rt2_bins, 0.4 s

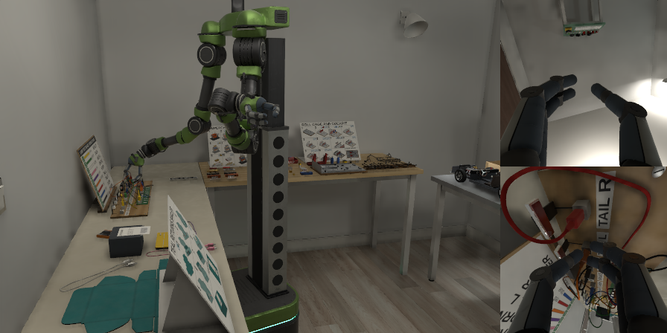R 495 -490 45, 39 27 -88, -90 29 -32, 6, tips 0 -9 146, 12 17 147, -12 10 145. L 261 721 520, 0 98 -21, -97 5 23, 21, tips 0 20 145, 12 -18 146, -12 -19 146. Base. Camera 855 1812 672, -42 -87 -24, -90 44 -1

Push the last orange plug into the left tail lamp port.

0 128 128 128 128 128 128 240 128 117 132 128 130 128 128 145 136 128 128 128 128 128 128 212 128 128 128 128 128 128 128 128 128 128 128 128
